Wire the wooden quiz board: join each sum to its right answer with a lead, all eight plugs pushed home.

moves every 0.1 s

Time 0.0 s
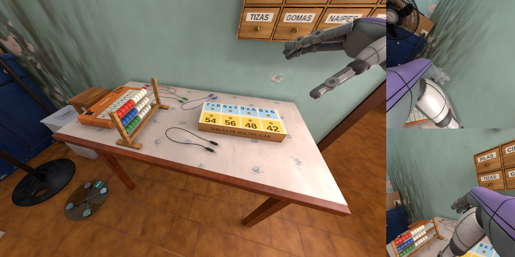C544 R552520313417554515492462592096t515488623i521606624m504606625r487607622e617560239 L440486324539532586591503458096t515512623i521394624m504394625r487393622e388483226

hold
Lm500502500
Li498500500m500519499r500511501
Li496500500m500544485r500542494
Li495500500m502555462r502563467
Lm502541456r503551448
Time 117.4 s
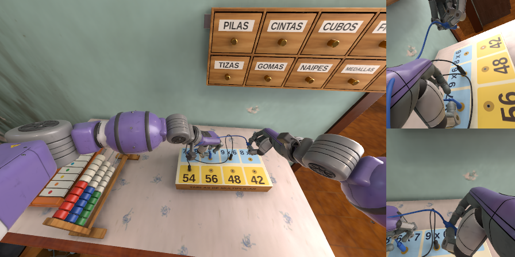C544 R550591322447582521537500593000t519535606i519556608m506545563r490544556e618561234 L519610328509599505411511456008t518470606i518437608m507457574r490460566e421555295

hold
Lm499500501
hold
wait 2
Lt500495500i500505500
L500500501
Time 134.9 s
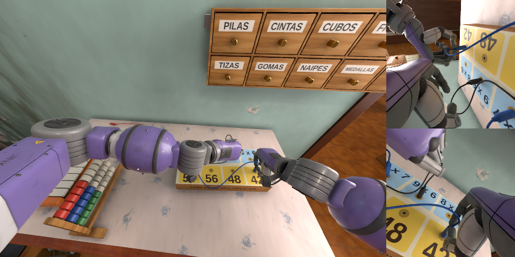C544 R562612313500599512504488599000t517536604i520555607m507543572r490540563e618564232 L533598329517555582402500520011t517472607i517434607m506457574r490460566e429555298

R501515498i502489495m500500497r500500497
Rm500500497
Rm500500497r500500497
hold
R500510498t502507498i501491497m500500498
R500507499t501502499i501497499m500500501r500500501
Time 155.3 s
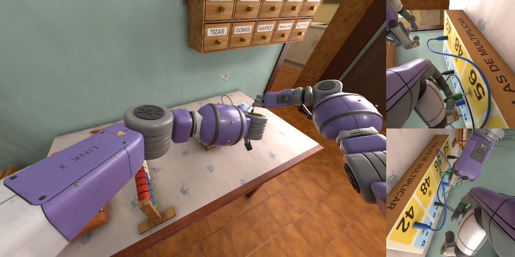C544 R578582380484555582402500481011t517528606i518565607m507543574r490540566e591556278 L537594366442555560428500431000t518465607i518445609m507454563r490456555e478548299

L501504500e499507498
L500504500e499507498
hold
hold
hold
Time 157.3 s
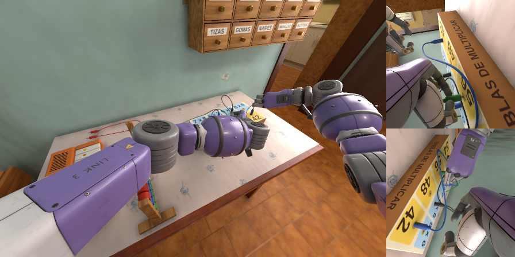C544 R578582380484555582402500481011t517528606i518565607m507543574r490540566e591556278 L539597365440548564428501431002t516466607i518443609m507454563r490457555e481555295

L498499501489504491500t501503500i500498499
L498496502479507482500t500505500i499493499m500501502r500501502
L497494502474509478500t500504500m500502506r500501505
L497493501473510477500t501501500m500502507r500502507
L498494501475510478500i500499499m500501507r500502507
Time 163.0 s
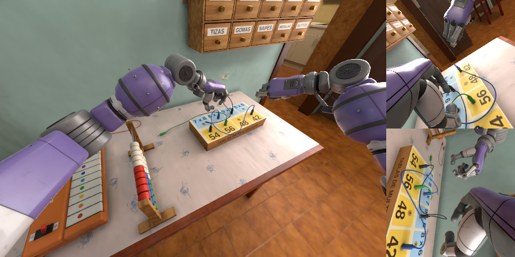C544 R573566366495573569401487507011t517528606i518565607m507543574r490540566e603557265 L521571357519597513418523448012t518472607i518434608m506456574r490460566e433552299

R486466458483517515500 L440463473504497493500
R486467457484516516500 L439464472504497493500
R487469456485516518500 L437465472504497493500
R487470456486515519500 L439467473504497493500
R488473457488514519500 L440469473504497493500
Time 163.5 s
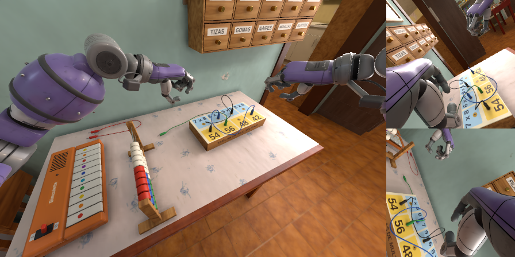C544 R566550342489587548416466542011t517528606i518565607m507543574r490540566e615553252 L490552343530593523425538446011t518472607i518434608m506456574r490460566e401549282

R488474459490513519500 L442470474504497493500e450481449
R489477462492512519500 L447473477504497493500e456477447
R492480467494510517500e515485466 L454476480504497494500
R494484473495509516500 L462480483503498495500
R495487479497507514500 L470483487503498496500
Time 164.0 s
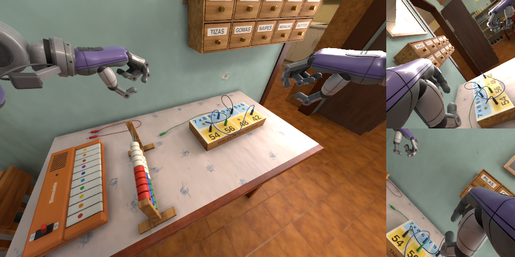C544 R560538323471586541440450563011t517528606i518565607m507543574r490540566e623546235 L464538331539586532433550446011t518472607i518434608m506456574r490460566e380538256

R496493488499504508500 L484491493
L494497499
L499501501
hold
hold
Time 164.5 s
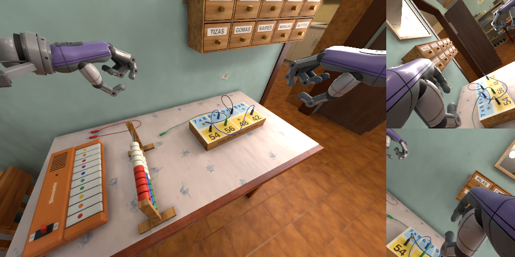C544 R559536320466585541446447565011t517528606i518565607m507543574r490540566e624543230 L460536329540585534434552446011t518472607i518434608m506456574r490460566e378534250

L500500500
B501498501
B503494503
B506488506
B510481508
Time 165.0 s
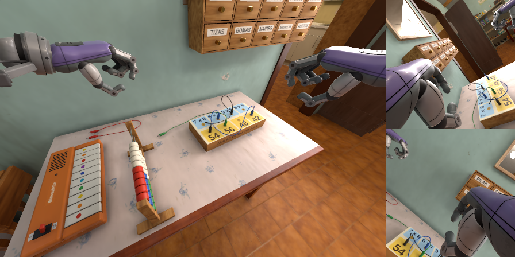C544 R559536320467585541446447565011t517528606i518565607m507543574r490540566e625543230 L460536330540585534434552446011t518472607i518434608m506456574r490460566e378534250

B513475511
B516471513
B518468515
B519466516
B519464517
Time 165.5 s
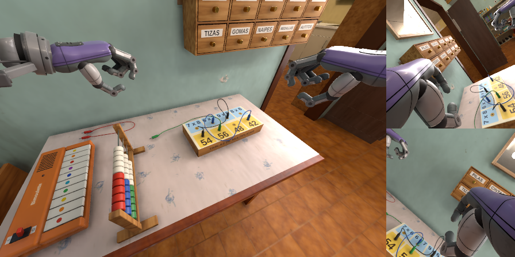C544 R559536320467585541446447565011t517528606i518565607m507543574r490540566e626543232 L460536330540585534434552446011t518472607i518434608m506456574r490460566e379534250

B519464517
B518466515
B517469514
B514473513
B512478511
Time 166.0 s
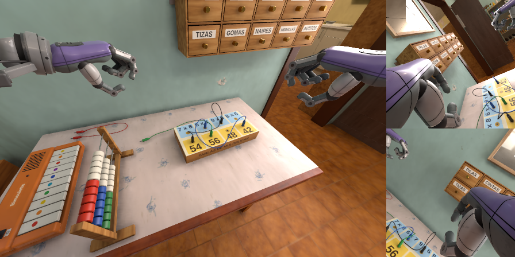C544 R559536320466585541446447565011t517528606i518565607m507543574r490540566e624543230 L460536329540585534434552446011t518472607i518434608m506456574r490460566e377534250

B509483508
B505490505
B502496502
hold
L499500500500500499500
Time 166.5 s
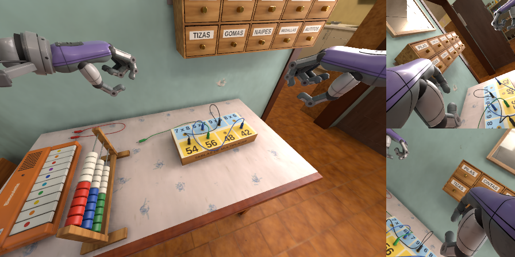C544 R559536320466585541446447565011t517528606i518565607m507543574r490540566e624543230 L460536330540585534434552446011t518472607i518434608m506456574r490460566e378534250

L500500500
hold
hold
hold
R498500501
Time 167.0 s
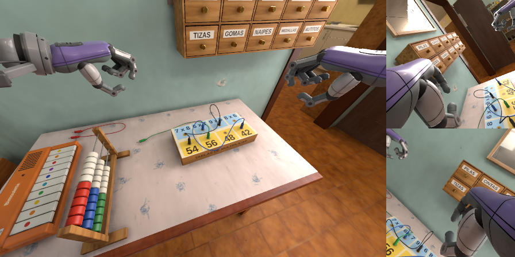C544 R559536320466585541446447565011t517528606i518565607m507543574r490540566e624543230 L460536329540585534435553446011t518472607i518434608m506456574r490460566e378534250

R490501503497501500500
R479504507494502501500
R468508511492503501500
R460513513491503502500
R455518514491504502500
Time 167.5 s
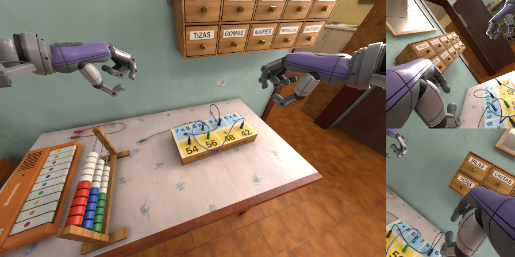C544 R545540324466589532450454574011t517528606i518565607m507543574r490540566e619549245 L460536329540585534434553446011t518472607i518434608m506456574r490460566e378534250

R450524516490504502500
R445528518489505503500
R442531519489505504500
R440534519489506504500
R438537519489506505500
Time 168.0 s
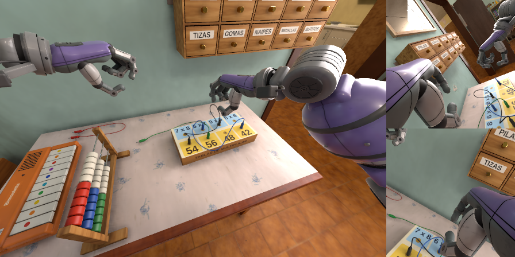C544 R515556333463591517460468586011t517528606i518565607m507543574r490540566e600559269 L460536329540585534434552446011t518472607i518434608m506456574r490460566e378534250

R438539520489507506500
R437542520488507506500
R439542519489507506500
R441542519490507507500
R445542518491507507500e451516507
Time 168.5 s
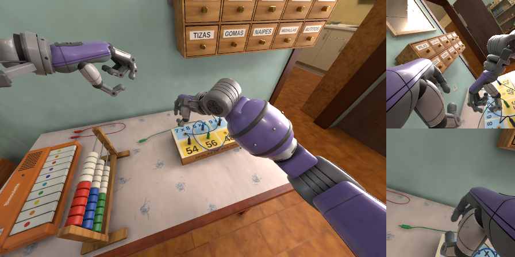C544 R482578343454589503473483595011t517528606i518565607m507543574r490540566e571570280 L460536329540585534434552446011t518472607i518434608m506456574r490460566e378534250

R448542517491507507500
R455539515492507507500
R460537513492507507500
R467533511493507506500
R474529509494506505500e476503499
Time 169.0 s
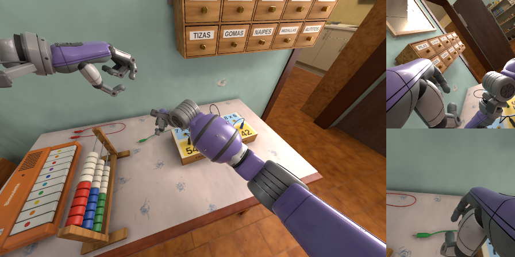C544 R460596349445583496486495599011t517528606i518565607m507543574r490540566e549575281 L460536329540585534434553446011t518472607i518434608m506456574r490460566e378534250

R486519505497504504500e489500500
hold
hold
hold
R500500501
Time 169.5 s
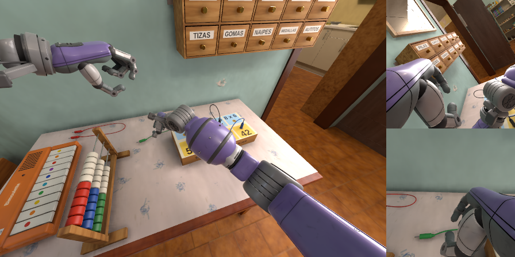C544 R458599350443582496488497599011t517528606i518565607m507543574r490540566e546576281 L460536329540585534435553446011t518472607i518434608m506456574r490460566e378534250

hold
R490507501500501500500e494497502
R473521501500504500500e481492505
R464529501500505500500e473488506
R470527501500506500500e474488504
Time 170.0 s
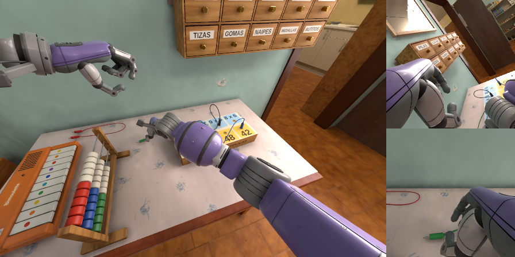C544 R448606351443582498492497600011t517528606i518565607m507543574r490540566e539572282 L460536329540585534435553446011t518472607i518434608m506456574r490460566e378534250

R480521501500506500500e480491503
R488516500500505500500e486494502
R492513500500504500500e490496501
R495510500e493496500
R498509500e496498500
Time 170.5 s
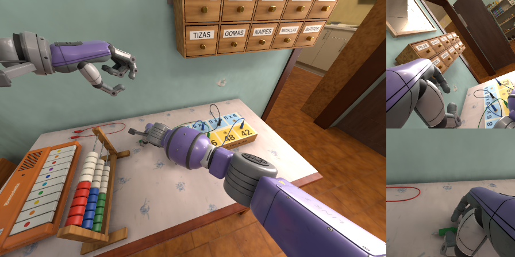C544 R442615351442582503500497600011t517528606i518565607m507543574r490540566e532569283 L460536329540585534435553446011t518472607i518434608m506456574r490460566e378534250

R500507500e498498501
R500505500e499497502
R500504500e499496502
Re500498502
R500503500
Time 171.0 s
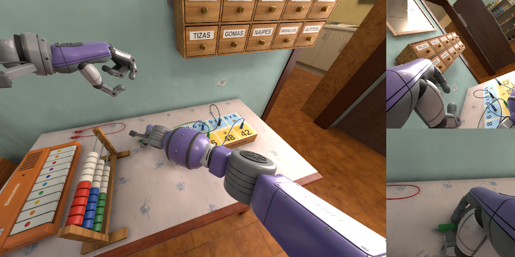C544 R441617351443582503500496600011t517528606i518565607m507543574r490540566e531567284 L460536329540585534435553446011t518472607i518434608m506456574r490460566e378534250

hold
hold
R500502500500500500500
hold
hold
Rt500504501i500496501
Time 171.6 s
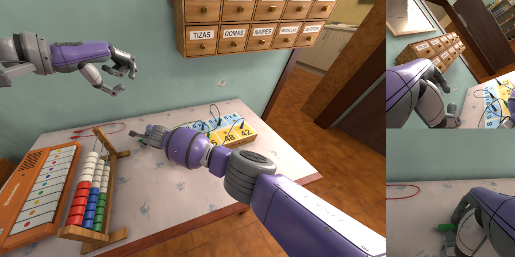C544 R441617351443582504500496600011t517528606i518565607m507543574r490540566e531567284 L460536329540585534435553446011t518472607i518434608m506456574r490460566e378534250

hold
Rt500504500i500495500
Rt500503500i501494500
hold
Rt500502500i501495500
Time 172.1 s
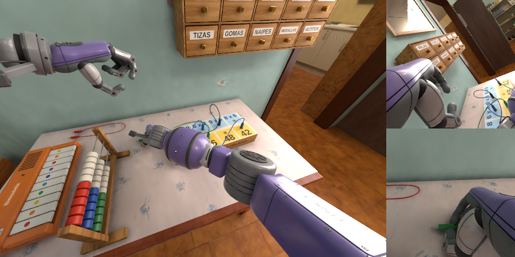C544 R441617351443582504500496600003t517533607i518559609m507543574r490540566e531567284 L460536329540585534435553446011t518472607i518434608m506456574r490460566e378534250

Rt501503498i501495497
Rt502513492i503486491m500500498r500500498
Rt503522486i505479484m500500497r500500497
R500502499t503523485i505478484m500500497r500500497
R500500499m500500497r500500497
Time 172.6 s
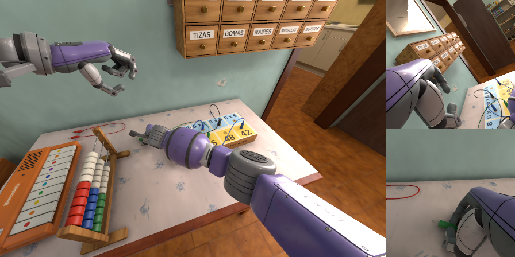C544 R441617351443582503500496600000t519536605i519556607m507543571r490540563e531567284 L460536329540585534435553446011t518472607i518434608m506456574r490460566e378534250

R500498500t502523485i505478484m500500497r500500497e501496503
R500493501500500500500i505477484m500500497e503491506
R500487501t502522486i505478485m500500497r500501497e504489507
R500482500t501518489i504482488m500500497e506489506
R500478499t501514492i503485491m500500497r500501497
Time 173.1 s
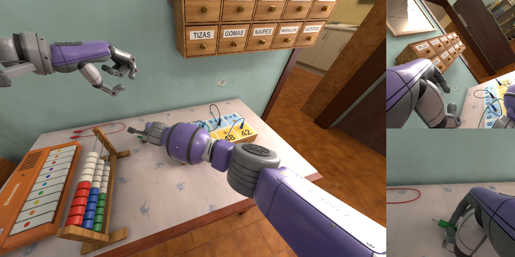C544 R442613352443582503500496600000t519536607i519555608m507543567r490541559e533563287 L460536329540585534435553446011t518472607i518434608m506456574r490460566e378534250

R500477500i503486491m500500497r500501497
R500476501t501516490i504484489e505487507
R500482500m500501498r500501498e504487507
R500490500t500512493i502488492r500501499
Rm500501499
